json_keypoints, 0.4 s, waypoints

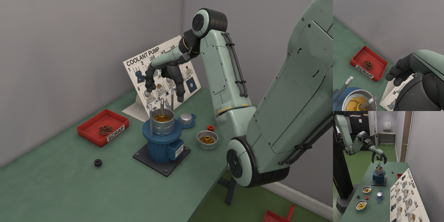R 520 -204 268, 0 -2 -100, 100 7 0, 95, tips 19 -1 149, 30 113 150, 8 114 150, -14 49 78. Camera 85 327 678, 51 -63 -58, -77 -63 1
{"arm": {"points": [519.6, -201.3, 388.4, 462.1, -208.0, 268.5, 577.3, -199.8, 268.4], "thumb": [19.3, -1.0, 148.9], "index": [30.4, 113.5, 150.1], "middle": [7.8, 113.6, 149.9], "ring": [-13.7, 49.1, 77.6]}}

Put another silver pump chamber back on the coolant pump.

{"arm": {"points": [507.3, -293.0, 375.4, 449.2, -299.2, 255.8, 564.2, -291.1, 255.1], "thumb": [19.1, -1.4, 148.9], "index": [30.8, 114.3, 150.1], "middle": [7.8, 113.9, 149.8], "ring": [-13.7, 48.4, 79.5]}}
